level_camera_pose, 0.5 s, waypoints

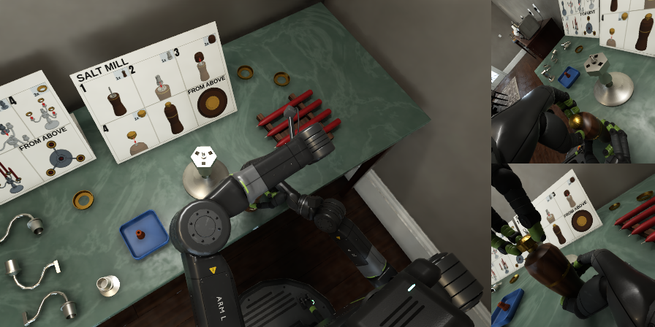R 75 994 352, -93 34 -17, -18 0 98, 38, tips 16 20 124, 25 72 125, 6 74 126, -10 43 56, -22 42 51. L 77 877 352, 0 100 0, 97 0 22, 30, tips 15 -24 124, 24 -69 126, 6 -69 126, -10 -40 65, -21 -39 59. Base. Camera 1055, 5 91 41, 100 -6 0
R519748338407534483482500598038t500500500i500500500m500500500r500500500l500500500 L519719338500600500597500522030t500500500i500500500m500500500r500500500l500500500 B500500500

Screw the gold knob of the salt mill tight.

R519748338408535483483500598024t502535488i498481495m500485495r501499500 L519720338500600500598500522021t500496500i500506500m500506500l500501499
